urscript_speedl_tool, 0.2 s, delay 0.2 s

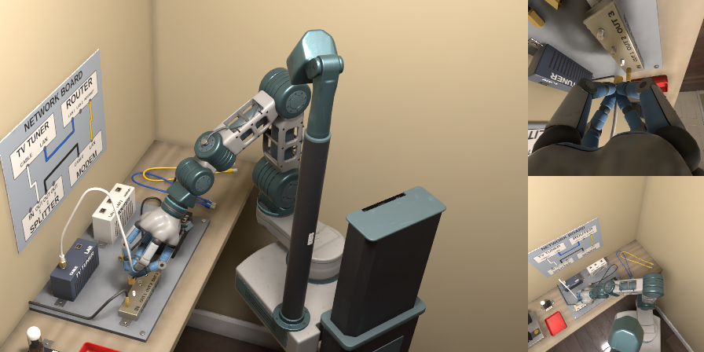R -220 1197 1182, -50 76 -42, 15 -40 -90, 7, tips 0 -14 158, 14 0 157, 0 13 156, -12 0 156. Base. Camera 1312, 4 61 79, 100 -7 0

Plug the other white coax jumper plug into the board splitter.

speedl(in_tool([0.008, -0.013, 0.020, -0.02, -0.01, -0.01]), a=5)
rq_move(255)
set_thumb([0.000, 0.000, 0.000])
set_index([0.000, 0.000, 0.000])
set_middle([0.000, 0.000, 0.000])
set_ring([0.000, 0.000, 0.000])
set_base([0.000, 0.000, 0.00])
